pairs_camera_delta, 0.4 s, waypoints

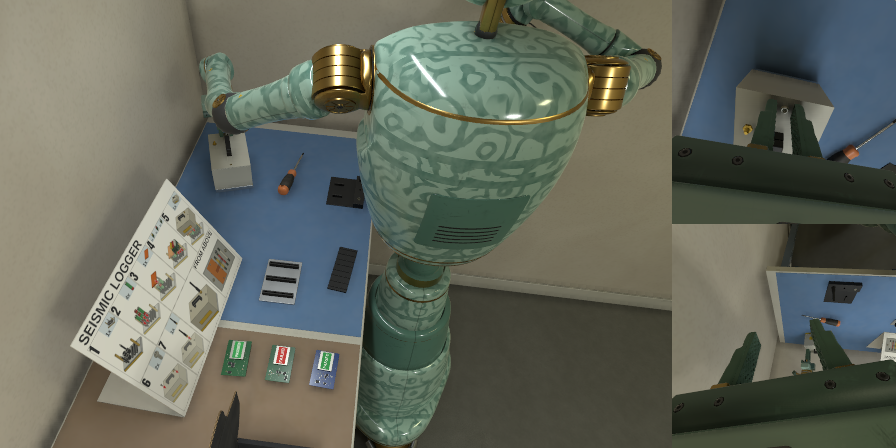R 352 -436 1268, -51 38 77, 1 90 -44, 58. L -333 -279 1463, -5 66 75, 97 -13 19, 18. Base. Camera 1040, 5 -66 -75

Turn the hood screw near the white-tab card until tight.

R: position x=+0 y=+0 z=+0 | L: position x=+1 y=+0 z=+0 rotation rx=+0.3 ry=-3.1 rz=-3.5 grip=+5 | base forward=+0 left=+0 turn_left=+0.0
